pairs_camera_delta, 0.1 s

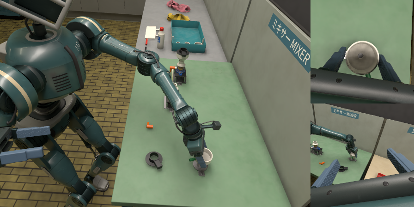R -262 85 515, 95 -10 29, 31 26 -91, 110. L 186 201 862, 39 75 53, -21 64 -74, 73. Base. Camera 775, 5 -75 -66

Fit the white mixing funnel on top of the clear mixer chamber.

L: position x=+0 y=+0 z=+0 grip=-17 | base forward=+0 left=+0 turn_left=+0.0
